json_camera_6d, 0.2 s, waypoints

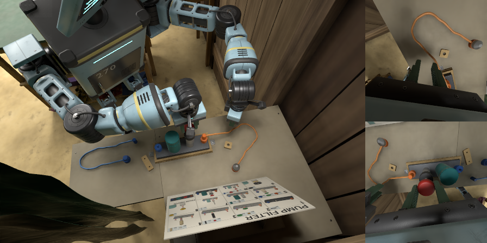R 25 23 774, 6 49 87, -95 28 -10, 40. L 215 -5 875, 7 48 88, -38 83 -42, 28. Base. Camera 889, -6 -48 -87
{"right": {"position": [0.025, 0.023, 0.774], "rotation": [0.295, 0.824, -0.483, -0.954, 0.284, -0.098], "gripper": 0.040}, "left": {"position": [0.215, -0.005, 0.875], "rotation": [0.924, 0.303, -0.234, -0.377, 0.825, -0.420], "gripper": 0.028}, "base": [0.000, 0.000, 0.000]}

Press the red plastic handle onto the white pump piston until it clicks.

{"right": {"position": [0.025, 0.024, 0.776], "rotation": [0.295, 0.825, -0.483, -0.954, 0.284, -0.098], "gripper": 0.052}, "left": {"position": [0.215, -0.004, 0.875], "rotation": [0.924, 0.303, -0.234, -0.377, 0.825, -0.420], "gripper": 0.028}, "base": [0.000, 0.000, 0.000]}
